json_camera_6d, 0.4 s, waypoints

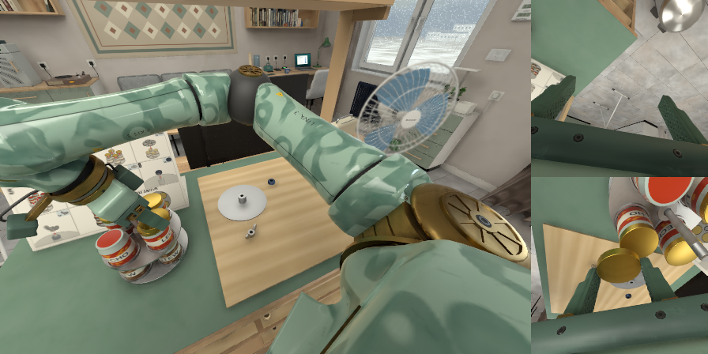R -226 79 360, 19 55 82, -83 -35 43, 54. L -459 218 16, -33 53 78, -61 50 -61, 110. Base. Head -52 39. Camera 488, 0 -78 -63
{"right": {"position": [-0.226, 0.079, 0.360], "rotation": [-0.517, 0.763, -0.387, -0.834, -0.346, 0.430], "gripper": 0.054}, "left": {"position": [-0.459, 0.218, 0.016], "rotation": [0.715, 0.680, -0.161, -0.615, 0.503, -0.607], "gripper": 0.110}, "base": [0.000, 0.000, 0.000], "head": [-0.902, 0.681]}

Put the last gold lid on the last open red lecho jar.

{"right": {"position": [-0.311, 0.092, 0.346], "rotation": [-0.443, 0.789, -0.425, -0.883, -0.300, 0.362], "gripper": 0.042}, "left": {"position": [-0.459, 0.217, 0.016], "rotation": [0.715, 0.680, -0.160, -0.615, 0.504, -0.607], "gripper": 0.110}, "base": [0.000, 0.000, 0.000], "head": [-0.901, 0.681]}
